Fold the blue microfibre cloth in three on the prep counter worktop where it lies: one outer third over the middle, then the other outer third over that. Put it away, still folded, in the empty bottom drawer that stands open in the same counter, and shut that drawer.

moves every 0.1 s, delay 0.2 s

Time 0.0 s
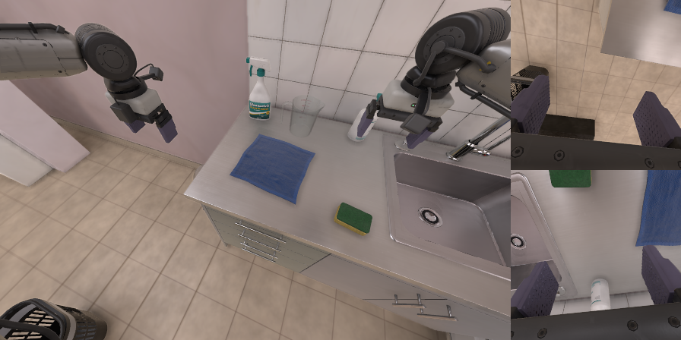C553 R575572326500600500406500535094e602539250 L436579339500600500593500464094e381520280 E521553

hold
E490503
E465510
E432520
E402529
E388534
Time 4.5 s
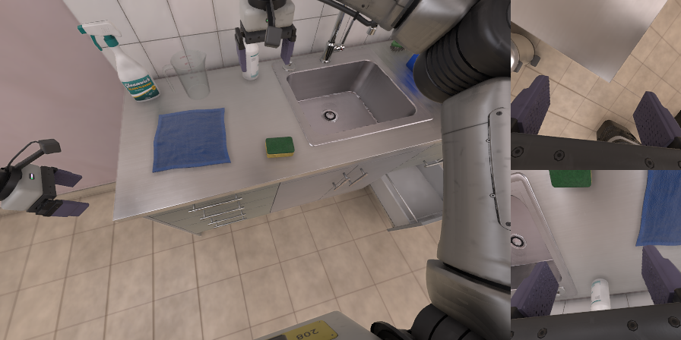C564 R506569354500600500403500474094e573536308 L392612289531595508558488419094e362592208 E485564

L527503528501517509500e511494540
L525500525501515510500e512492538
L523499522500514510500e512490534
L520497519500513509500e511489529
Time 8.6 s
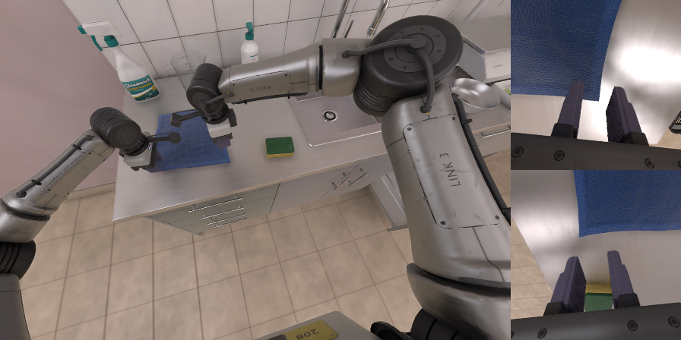C564 R475616328500600500473500596028e550548311 L422629316500600500514500401028e379590247 E485564

R493525494500507500500 L501502501
R497513498
hold
hold
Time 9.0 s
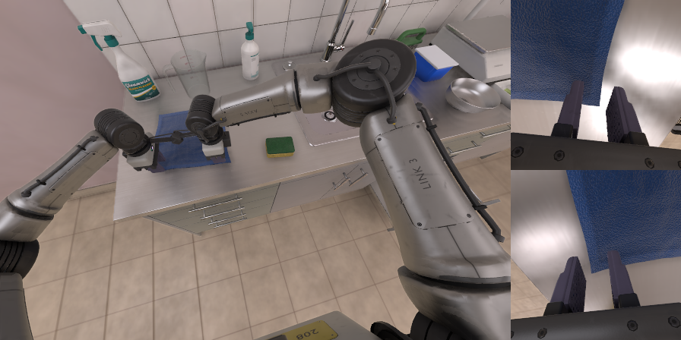C564 R471629324500600500486500599028e545553311 L422630317500600500514500401028e380591247 E485564

R500500500
L500501500
R500501502 L500502502
R500503504 L499503504
R500504504 L499503505
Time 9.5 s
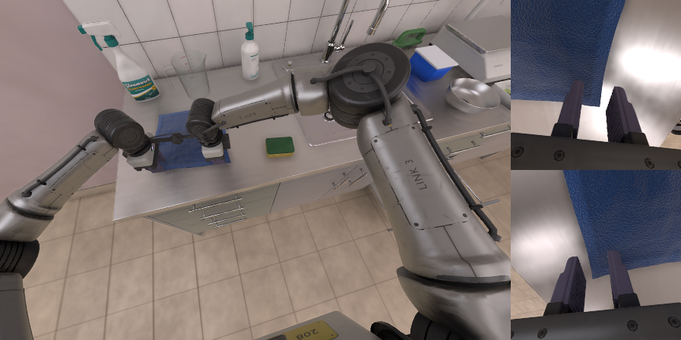C564 R471630324500600500485500599028e545553312 L422630317500600500514500401028e380591248 E485564

R499503504 L499503505
R499503504 L500503505
R500504503 L500504503
R500505501 L500505501
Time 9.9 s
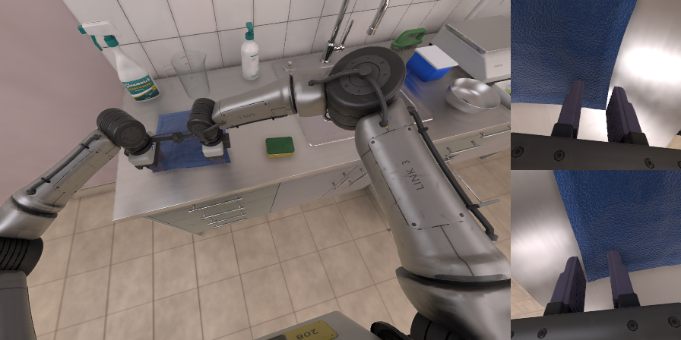C564 R470631326500600500485500599028e545555312 L422632319500600500514500401028e381591249 E485564

R500505500 L500506500
R500506500 L500506500
R500506500 L500506500
R500506500 L500506500
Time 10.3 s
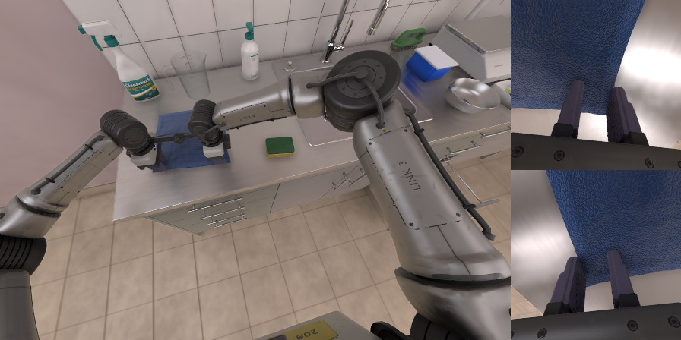C564 R470634326500600500485500599028e544556312 L422634320500600500514500401028e381592249 E485564

R500506500 L500506500
R500506500 L500506500
R500506500 L500506500
R500500500 L500500500
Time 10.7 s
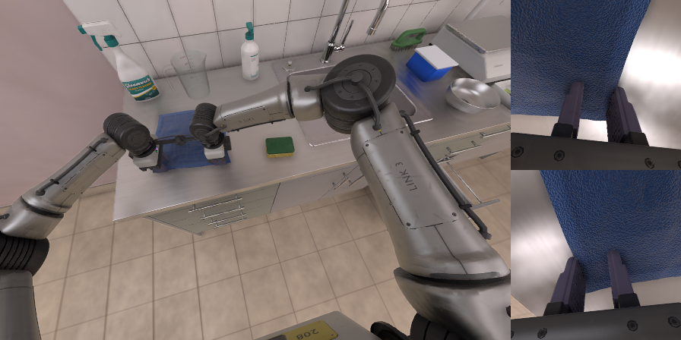C564 R470636326500600500485500599028e544558312 L422636320500600500514500401028e382593249 E485564

hold
hold
hold
hold
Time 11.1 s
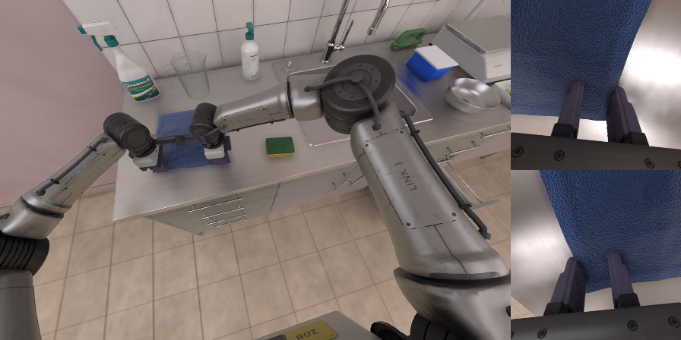C564 R470636326500600500485500599028e544558312 L422636320500600500514500401028e382593249 E485564

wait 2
R500501499 L500502499
R500502499
R500503499 L500502499
R500503499500500500490 L500503499500500500490
R500502501500500500490 L500503501
R500503503500500500490 L500503503500500500490
R500503504 L500503504
R500502504500500500490 L500503504500500500490
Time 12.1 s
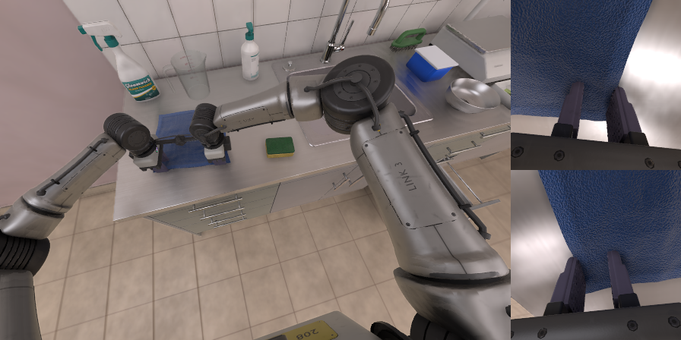C564 R470636327500600500486500599024e544558312 L422636320500600500514500401021e382593249 E485564

R500503503500500500491 L499503504500500500491
R500503504500500500493 L499503504500500500494
R500503503 L500503503500500500495
L500504501
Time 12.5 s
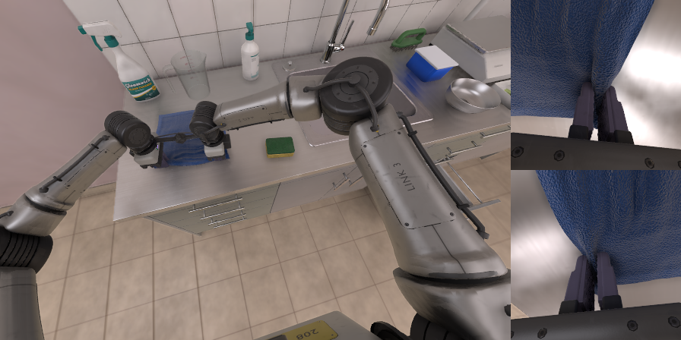C564 R470636329500600500486500599006e544559312 L422636322500600501514501401005e383593250 E485564

R501504500
L500503499
L500503499499500500490
hold
hold
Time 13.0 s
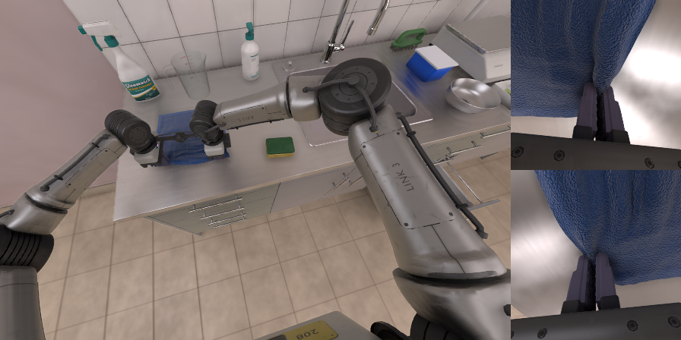C564 R470636329500600500486500599006e544559312 L421636323500600501514501401004e383593250 E485564

R502502489 L502502489
R504501478 L504501477
R505500468499500500500 L505500468
R505499464 L505499464
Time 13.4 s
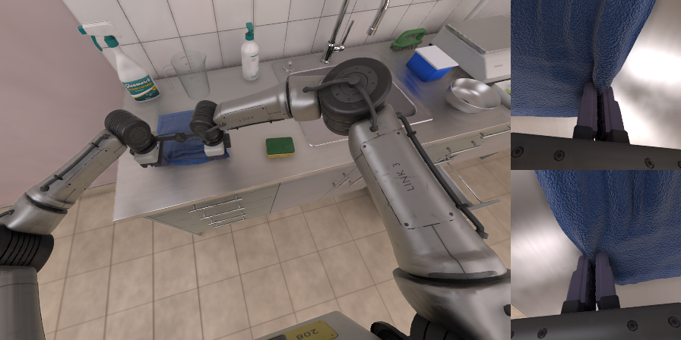C564 R470636327500600501486499599005e544558312 L422636320500600500514500401004e381594248 E485564

R505498464 L504498464
R505496466 L504496465500499500500
R505490469 L504490469
R504484476499500500500 L504484476499500500500
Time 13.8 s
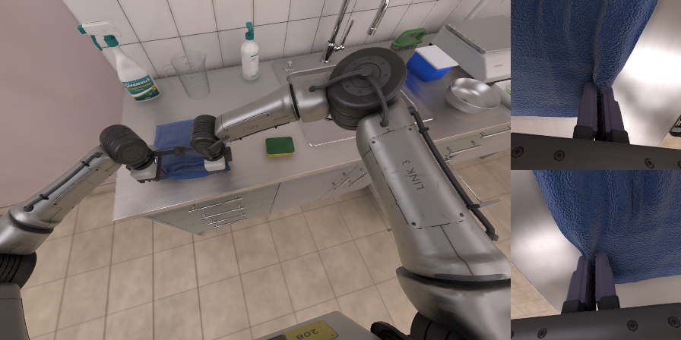C564 R472635313500600500486500599005e546553312 L424635306500600500514500401004e375594239 E485564

R500478495497500500500 L501478495497500500500
R497476513495500499500 L497476513495500499500
R495479525492500498500 L495479526492500499500
R494486529489500498500 L494486530490500499500e515484528
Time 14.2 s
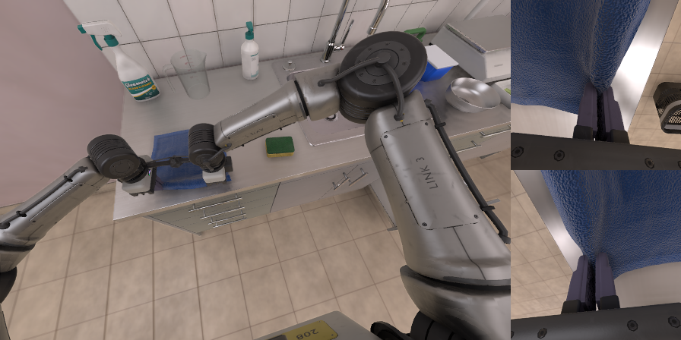C564 R473628306500600497486503599005e548549311 L425628300500600498515498401004e374591239 E485564

R494496530488500498500 L494496530488500498500e518481531
R494505530488500499500 L493504529488500498500e519483529
R495515526488500499500 L494514527488500498500e522491528
R496521522488500498500 L495520523488500499500e524499526
